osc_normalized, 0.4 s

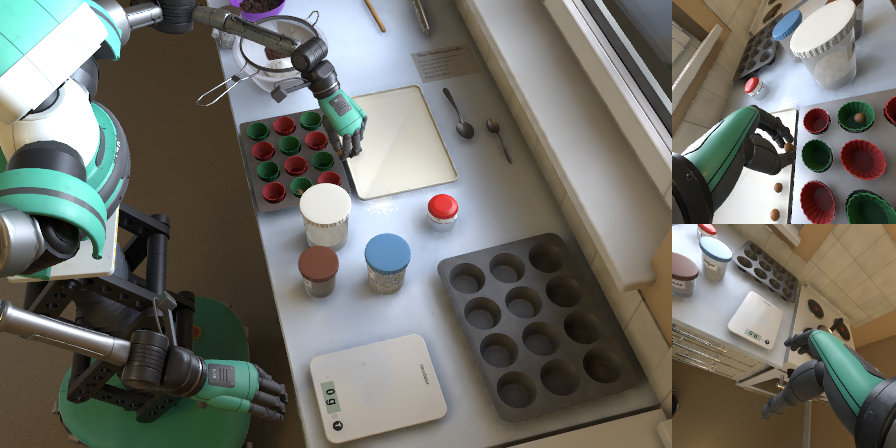R 298 -435 193, 0 0 -100, 100 0 0, 96, tips 15 -12 123, 21 106 124, 4 106 125, -13 107 122, -28 104 102. L 515 165 59, 0 0 -100, -61 79 0, 10, tips 15 -33 124, 24 -58 125, 6 -58 125, -10 -41 62, -22 -39 56. Base. Camera 421 -931 1338, 4 58 -82, 99 -10 -2

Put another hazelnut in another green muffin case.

[0.000, 0.000, 0.000, 0.000, 0.000, 0.000, -1.00, 0.000, 0.000, 0.000, 0.000, 0.000, 0.000, 0.000, 0.000, 0.000, 0.000, 0.000, 0.000, 0.000, 0.000, 0.000, -0.186, 0.020, 0.008, 0.000, 0.000, 0.000, 1.00, 0.000, 0.000, 0.000, 0.000, 0.000, 0.000, 0.000, 0.000, 0.000, 0.000, 0.000, 0.000, 0.000, 0.000, 0.000, 0.000, 0.000, 0.000]
